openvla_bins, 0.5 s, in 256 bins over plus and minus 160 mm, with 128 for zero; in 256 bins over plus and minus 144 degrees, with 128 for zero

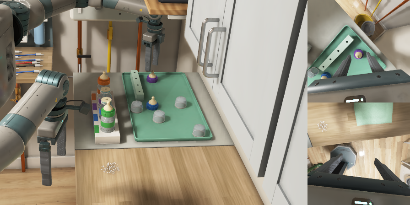R -279 177 1375, -8 86 51, -12 50 -86, 128. L -10 -168 2211, -7 86 50, 46 -42 79, 62. Base. Camera 1052, 8 -86 -51

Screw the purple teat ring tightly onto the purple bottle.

128 128 128 128 128 128 255 133 150 136 128 129 129 123 128 128 128
